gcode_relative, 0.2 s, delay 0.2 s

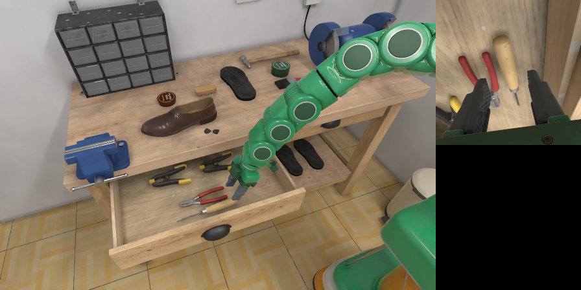R 417 578 812, 1 39 -92, -100 -1 -1, 46. Camera -43 767 1557, 66 -20 -72, -32 -95 -3

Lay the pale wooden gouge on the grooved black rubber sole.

G91 G1 X-1.4 Y17.6 Z-13.1 A0.4 B0.7 C0.0 S41.4
